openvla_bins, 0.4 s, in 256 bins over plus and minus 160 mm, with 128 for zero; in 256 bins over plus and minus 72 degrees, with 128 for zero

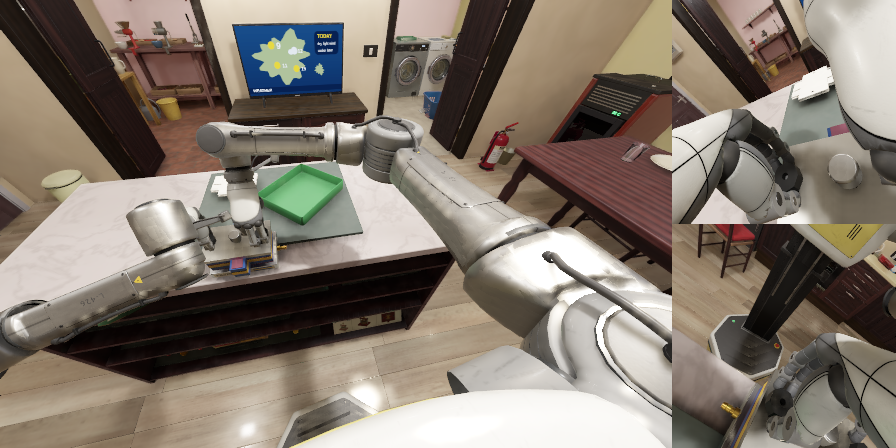R -200 23 602, -3 58 81, 18 80 -57, 30, tips 15 26 134, 26 73 135, 6 72 135, -11 47 60. L -335 42 584, -3 58 81, 59 67 -46, 29, tips 15 -28 134, 26 -74 135, 7 -73 135, -11 -47 60. Base. Head -19 46. Camera 570, 0 -70 -72

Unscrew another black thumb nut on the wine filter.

128 128 128 127 154 164 109 127 121 128 128 134 128 128 134 128 128 126 133 128 128 128 127 154 164 111 127 134 128 127 120 128 127 119 128 128 130 133 128 128 128 128 128
